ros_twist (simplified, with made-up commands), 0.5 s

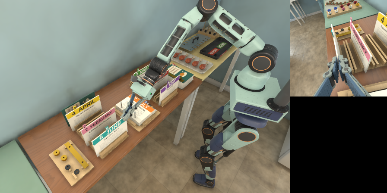R 565 408 133, 29 73 -62, 93 -37 0, 3. Base. Camera 317 851 744, 24 -68 -69, -94 -35 2

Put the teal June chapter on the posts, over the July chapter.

twist: {linear: {x: -0.005, y: -0.014, z: 0.146}, angular: {x: 0.16, y: 0.06, z: -0.11}}
gripper: {position: 0.000}
cmd_vel: {linear: {x: 0.000, y: 0.000}, angular: {z: 0.000}}
